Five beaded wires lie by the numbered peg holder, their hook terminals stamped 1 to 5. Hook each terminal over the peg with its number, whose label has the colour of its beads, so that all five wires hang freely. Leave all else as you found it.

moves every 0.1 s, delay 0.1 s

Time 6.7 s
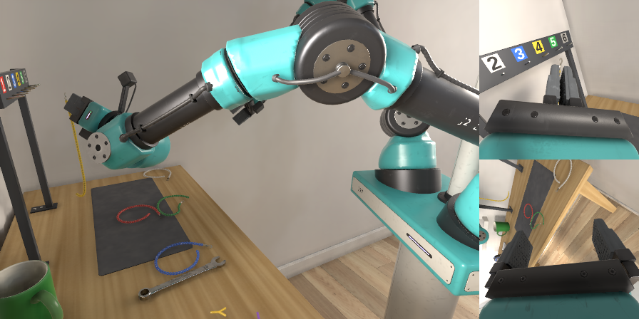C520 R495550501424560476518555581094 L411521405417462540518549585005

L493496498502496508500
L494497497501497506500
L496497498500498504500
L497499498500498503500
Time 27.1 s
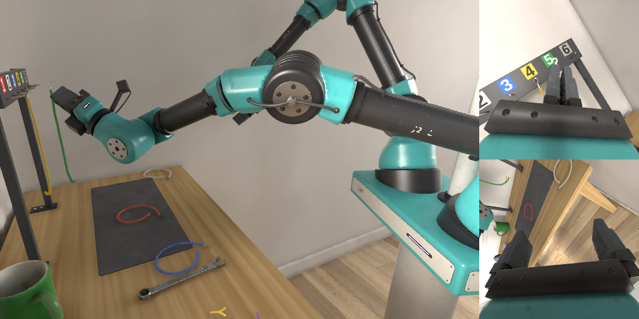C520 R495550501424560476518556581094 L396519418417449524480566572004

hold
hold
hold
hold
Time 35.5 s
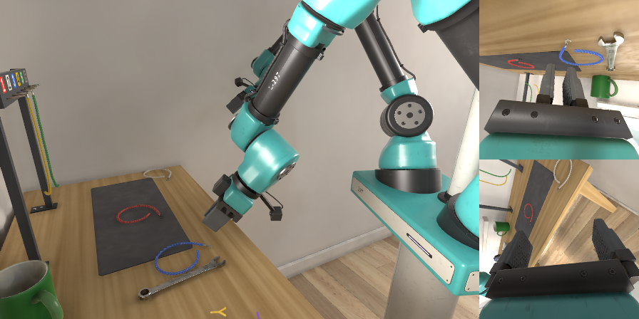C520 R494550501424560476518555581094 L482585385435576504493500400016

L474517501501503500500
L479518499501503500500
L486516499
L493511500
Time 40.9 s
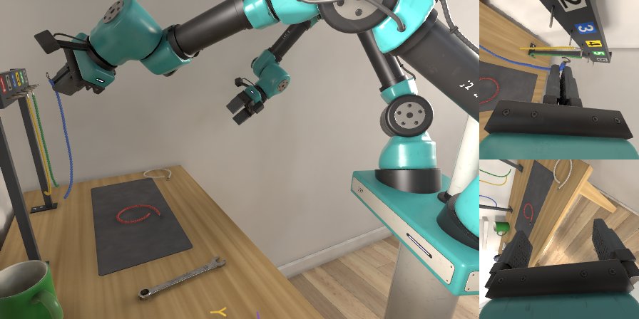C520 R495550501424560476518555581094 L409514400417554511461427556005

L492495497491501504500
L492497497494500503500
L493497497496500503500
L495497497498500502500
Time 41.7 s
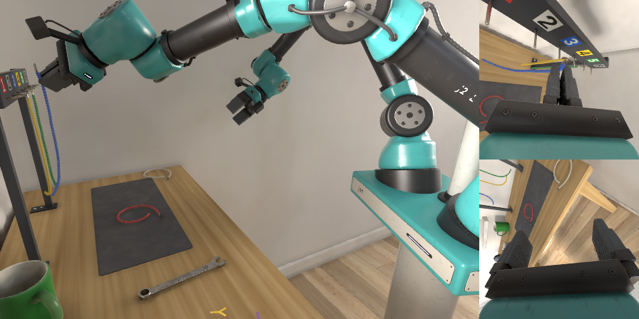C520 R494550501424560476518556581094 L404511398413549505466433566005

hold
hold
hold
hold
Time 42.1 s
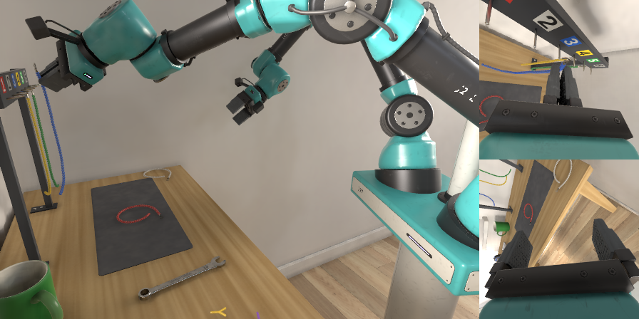C520 R494550501424560476518556581094 L404511398413549505466433566005

hold
hold
hold
hold
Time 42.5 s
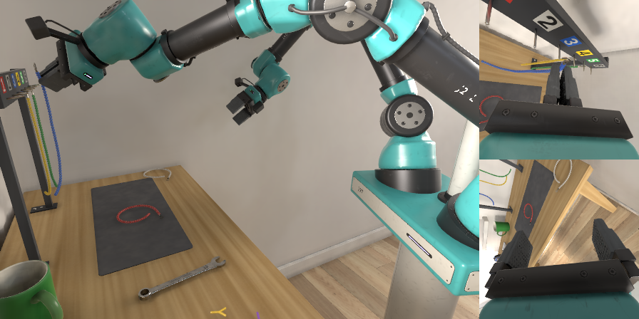C520 R494550501424560476518556581094 L404511398413549505466433566005

hold
hold
hold
hold
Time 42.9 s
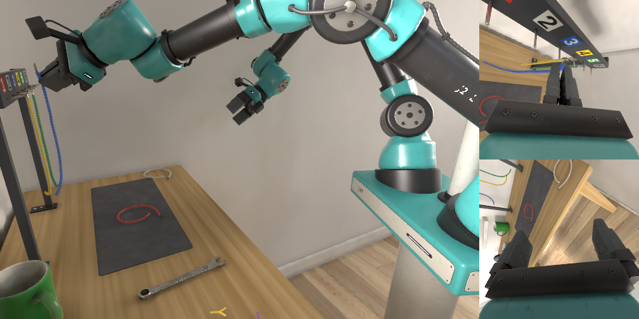C520 R494550501424560476518556581094 L404511398413549505466433566005

hold
L497503503
L494506507
L491510511
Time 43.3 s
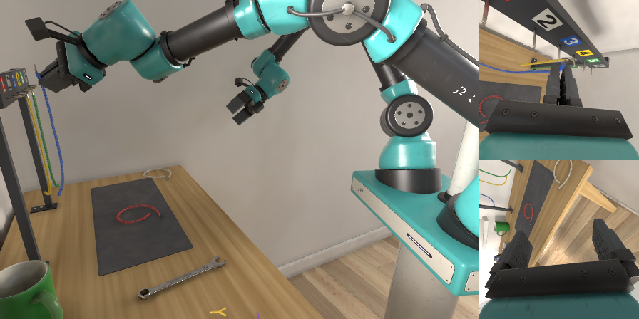C520 R494550501424560476518555581094 L403512399413549505466433566005

L488513512
L485514512
L484513510499499501500
L483512505
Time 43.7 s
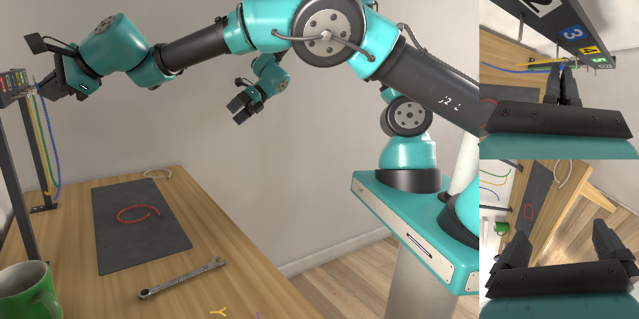C520 R495550501424560476518555581094 L398518404413549505466433566005

L484509500
L489505498
L494503498500500500500
L497504498
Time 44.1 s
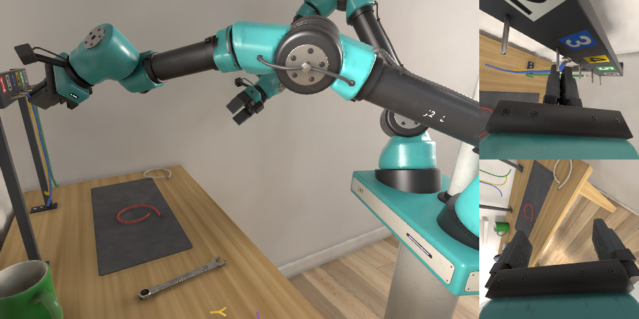C520 R495550501424560476518555581094 L392521404413549504466433566005

L499507499
L500507500
L500506501
L499504501
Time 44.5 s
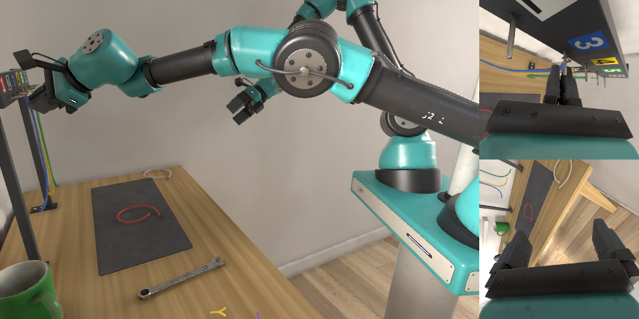C520 R495550501424560476518556581094 L392524404413549504466433566005

L499502501
hold
hold
L500502501
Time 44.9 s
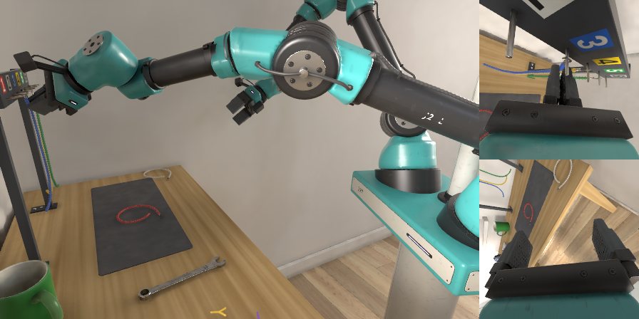C520 R495550501424560476518556581094 L391524404413549504466433566005

hold
hold
hold
hold
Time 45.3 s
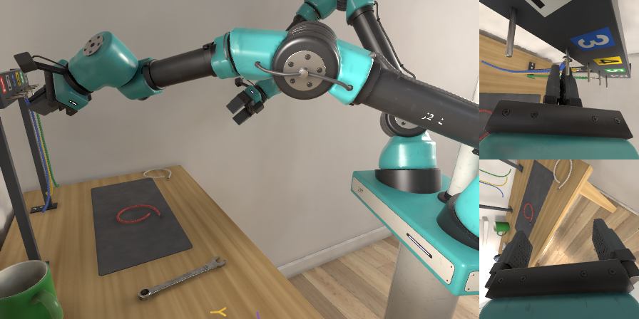C520 R495550501424560476518556581094 L391524404413549504466433566005

hold
hold
hold
hold
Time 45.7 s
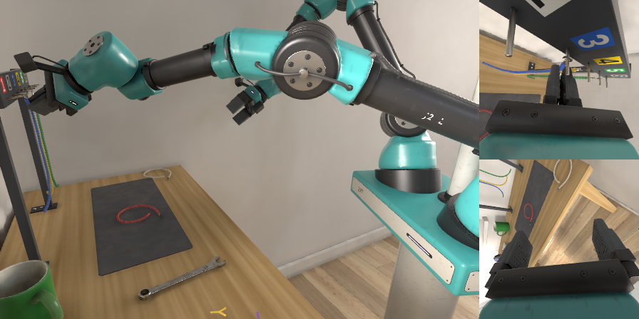C520 R495550501424560476518556581094 L391524404413549504466433566005

hold
hold
hold
hold
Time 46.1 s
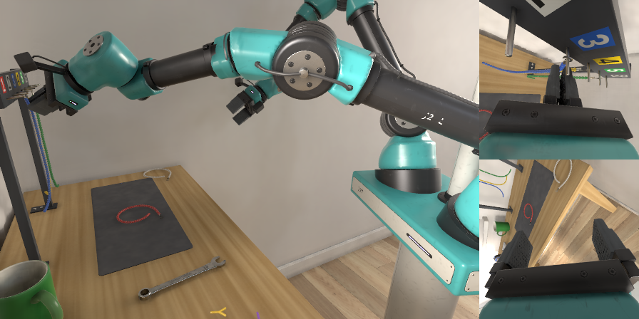C520 R495550501424560476518556581094 L391525404413549504466433566005

hold
hold
hold
hold
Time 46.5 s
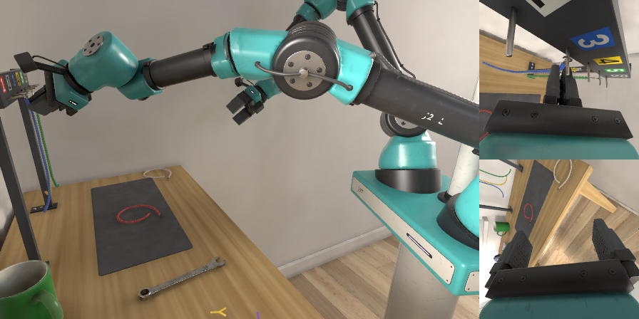C520 R495550501424560476518556581094 L391525404413549504466433566005

hold
hold
hold
hold
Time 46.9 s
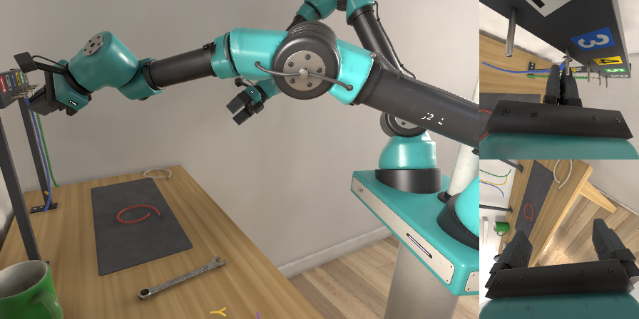C520 R495550501424560476518556581094 L391525404413549504466433566005

hold
hold
hold
hold
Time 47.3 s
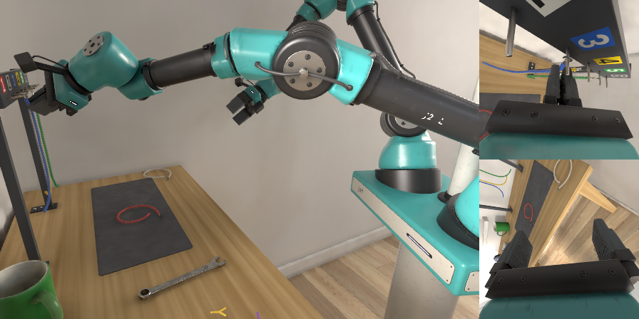C520 R495550501424560476518556581094 L391525404413549504466433566005

hold
L500501501500500500517
hold
hold
L500499499
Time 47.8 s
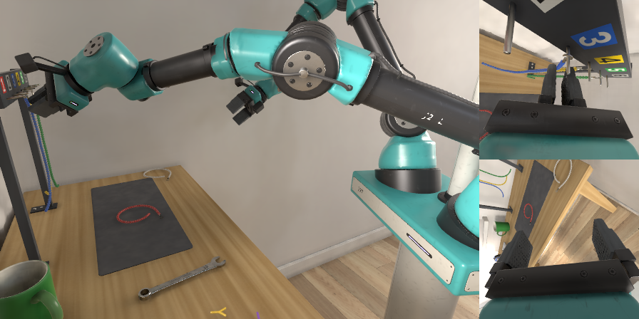C520 R495550501424560476518556581094 L391525404413549504466433566017

hold
L501501499
L503501499
L507502500
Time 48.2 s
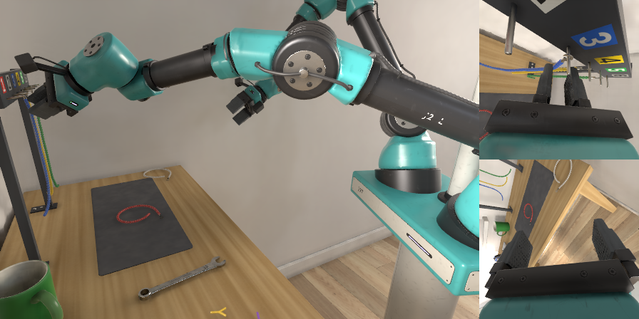C520 R494550501424560476518556581094 L392525404413549504466433566022

L513503503501501498500
L522504508503502495500
L529506511506502492494
L532509511510500489500
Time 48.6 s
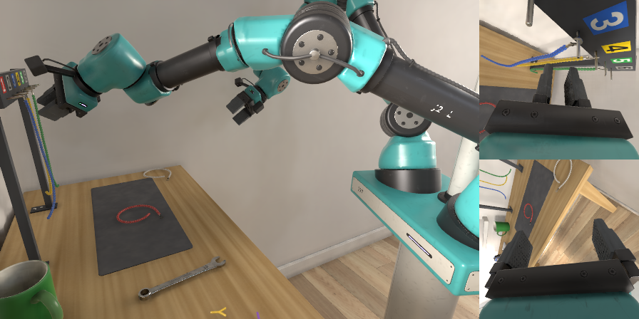C520 R494550501424560476518556581094 L397526406414551506464433565022

L531512509513498488500
L530514507515497489500
L528515504515496489500
L528517503514495489500
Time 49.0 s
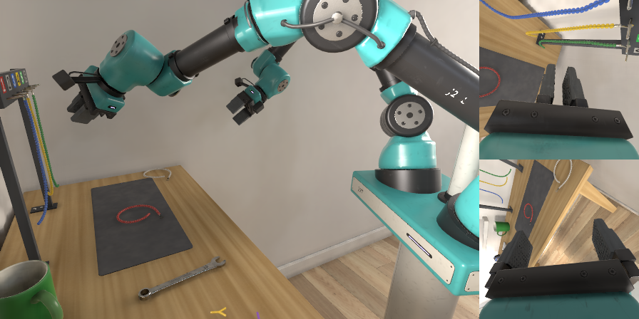C520 R494550501424560476518556581094 L411531410423562515452429551016

L528518503514494489500
L527520502514494488500
L527520501513493488500
L525521500512492489500
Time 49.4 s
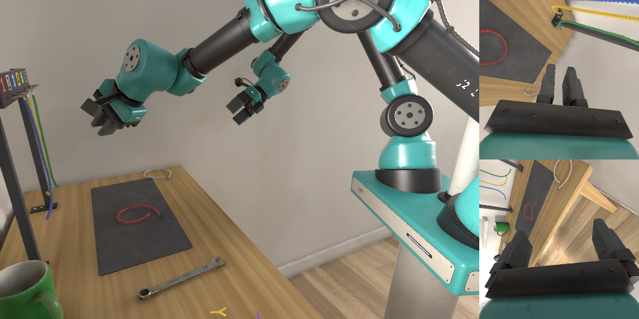C520 R495550501424560476518556581094 L423539411433570524437429531016

L525522500513492489500
L524523500513492489500
L523522499512491489500
L522522499511491489500
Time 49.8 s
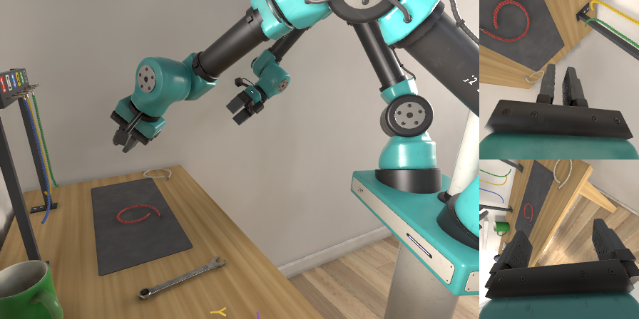C520 R495550501424560476518556581094 L434549411441575530423436509016

L521523499512491489500
L519523499512490489500
L517523499511489490500
L516522500510489490500
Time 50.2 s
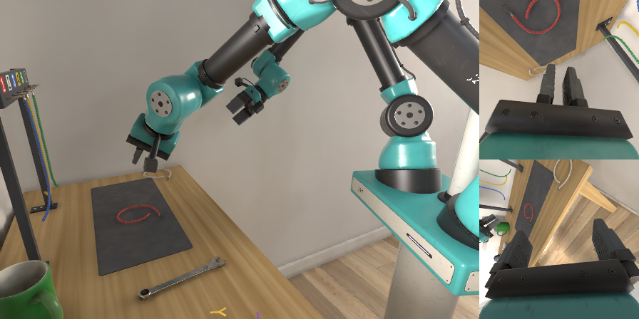C520 R494550501424560476518556581094 L443559411449578536414450486016

L515521500511489490500
L513521500511489491500
L510520501510488491500
L509520501510488491500
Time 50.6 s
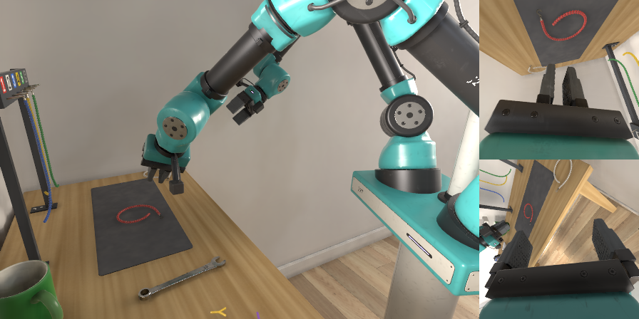C520 R495550501424560476518556581094 L449569411453578541413467464016

L507519501511488491500
L505518502511487492500
L503516504510487493500
L501514504509489493500
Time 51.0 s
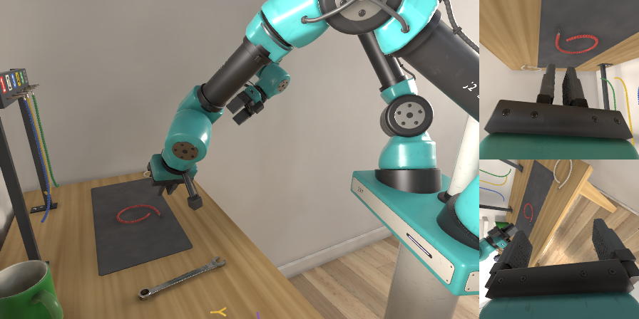C520 R495550501424560476518556581094 L453577411455577545419486443016

L499513504507491495500
L497511504505494497500
L498508503502497498500
L499503501
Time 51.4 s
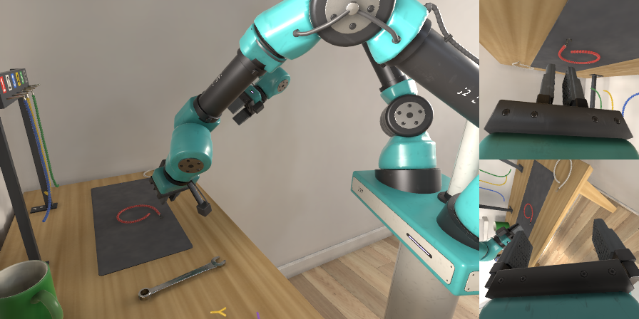C520 R495550501424560476518555581094 L452583413455575547427499431016

L500501501500500500500
hold
hold
L493504506500502500500
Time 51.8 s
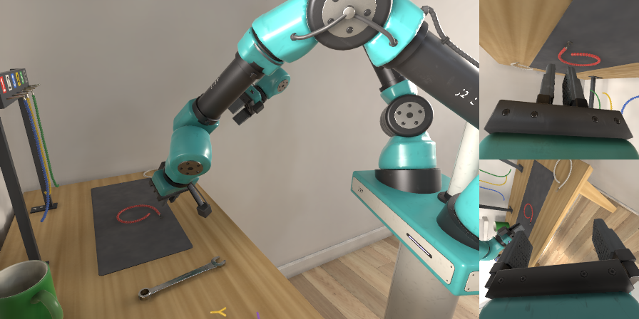C520 R494550501424560476518556581094 L452584414455576547428500431016

L487509513500504500500
L484514518500506500500
L483517518500507500500
L486518514500506500500
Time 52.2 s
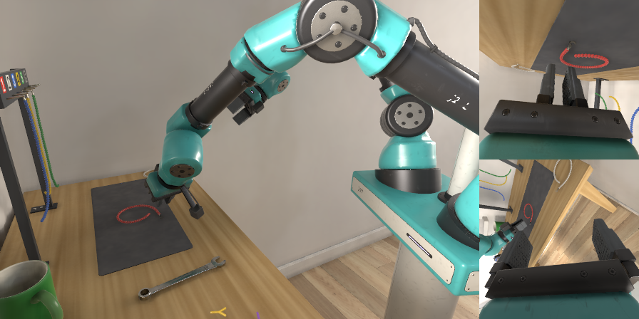C520 R495550501424560476518555581094 L447587419457576550424500435016

L491516509501504500500
L495512505
L498507501
L500504500
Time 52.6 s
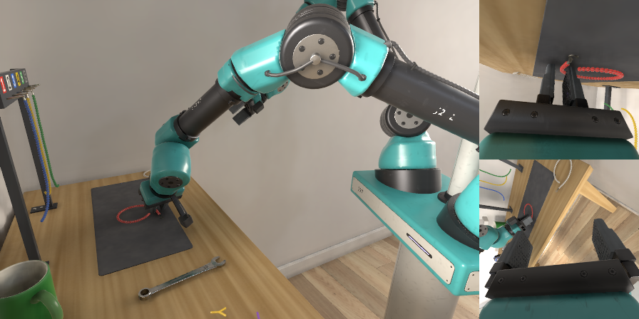C520 R494550501424560476518555581094 L443594423461575553420501440016

hold
hold
L500502500
L501501500499500500485
hold
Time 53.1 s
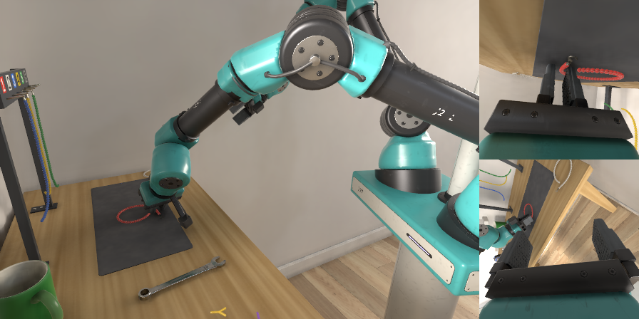C520 R495550501424560476518556581094 L443594423461575553420500440015

hold
L499501499
hold
hold
hold
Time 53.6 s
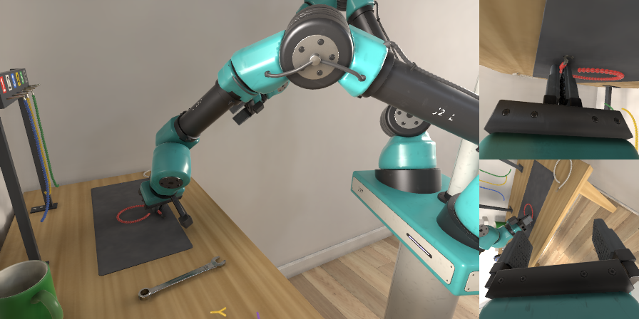C520 R495550501424560476518556581094 L443594423461576552420500440005

L500493499500500501500
L499483499500501502500
L499468497497504505500
L498459495494507508500
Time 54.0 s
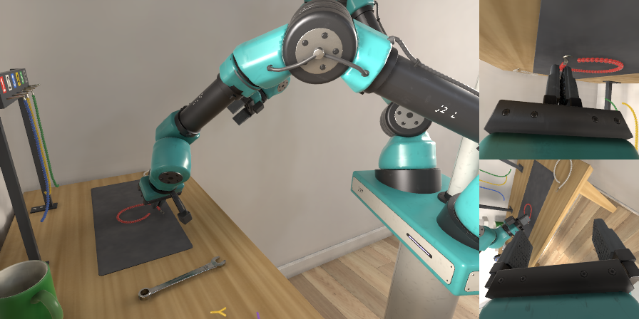C520 R494550501424560476518556581094 L443590423460575553419498441005

L497457493492509509500
L496460491490510509500
L496462489488510510500
L496464487488510510500
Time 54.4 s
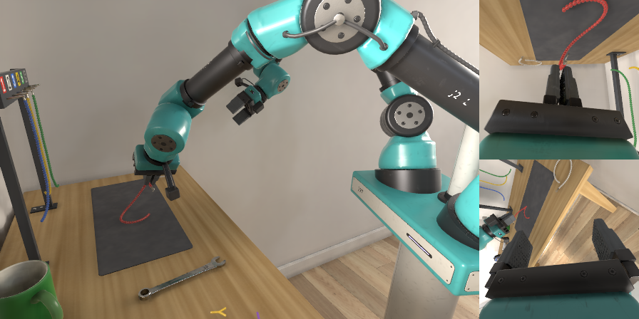C520 R495550501424560476518556581094 L441571419456576548413479455005

L494463486487510511500
L493466485487509511500
L493466483487508510500
L492466481487508510500
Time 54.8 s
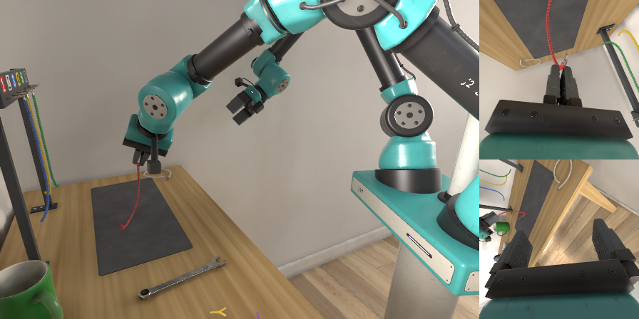C520 R495550501424560476518556581094 L439555412450577540413457474005

L492468481487508510500
L491469479487507510500
L490469478486507510500
L489470478485507510500
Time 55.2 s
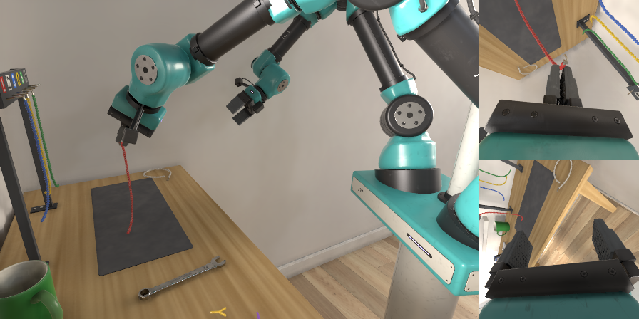C520 R495550501424560476518556581094 L435541403443576530419441495005

L488472478485506510500
L487472477485506510500
L487474479486506510500
L486475479485505510500
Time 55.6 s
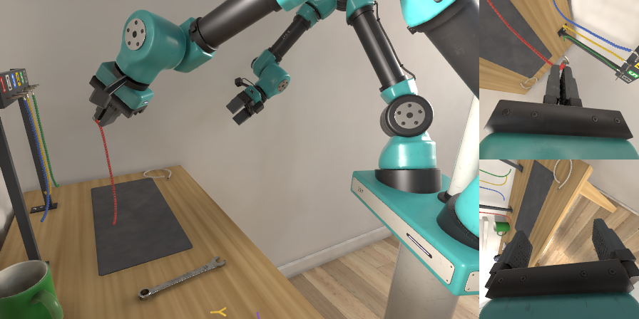C520 R495550501424560476518556581094 L430528393434573519429431517005

L486478479484505509500
L485480480485505509500
L485481481485505508500
L486484484486504507500
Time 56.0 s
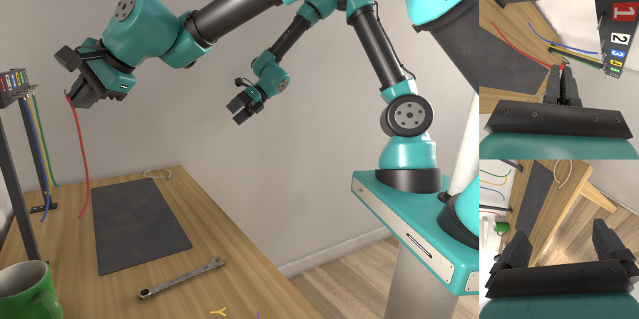C520 R494550501424560476518556581094 L424519384426566508441429539005

L487487487487503507500
L488490489489503506500
L489492491492502505500
L490493493494501504500
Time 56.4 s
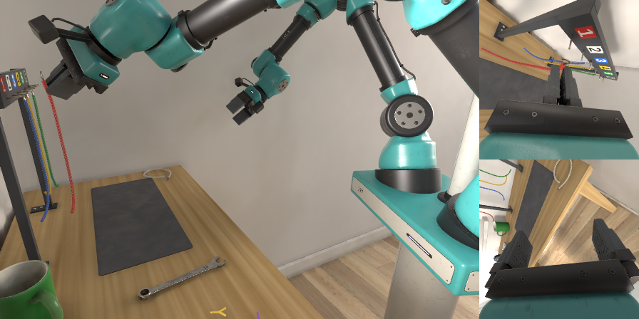C520 R495550501424560476518555581094 L418513379420560500450433555005

L492495495496501503500
L494496496498500502500
L497498497
hold
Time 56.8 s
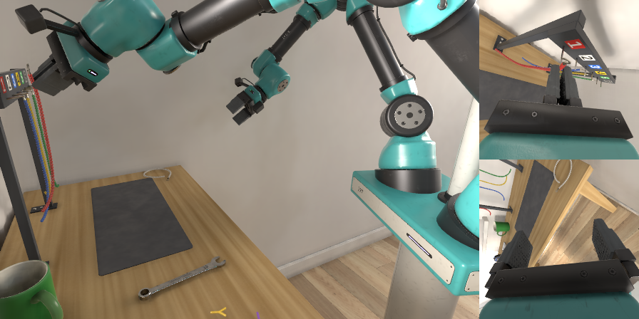C520 R494550501424560476518556581094 L415511377418557497452434558005

hold
hold
hold
hold
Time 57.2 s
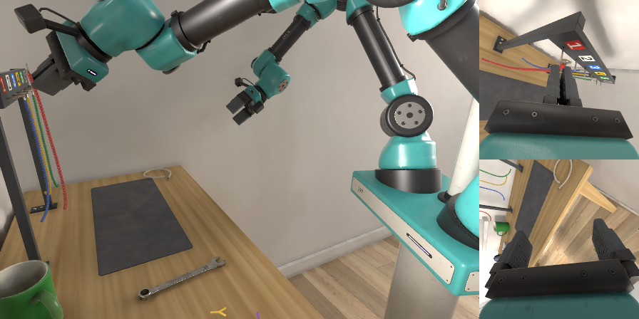C520 R494550501424560476518556581094 L415511376418557497452434558005

hold
hold
hold
hold
